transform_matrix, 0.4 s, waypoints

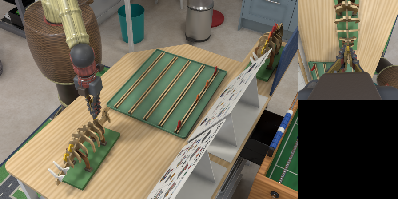R 634 -257 193, -1 0 -100, -93 -36 1, 5. Base. Camera 1472 -710 1171, -53 47 -71, 69 72 -3
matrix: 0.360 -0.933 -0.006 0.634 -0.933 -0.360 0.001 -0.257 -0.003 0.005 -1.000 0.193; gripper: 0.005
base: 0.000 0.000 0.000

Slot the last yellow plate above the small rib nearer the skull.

matrix: 0.360 -0.933 -0.005 0.634 -0.933 -0.360 0.001 -0.257 -0.003 0.005 -1.000 0.183; gripper: 0.000
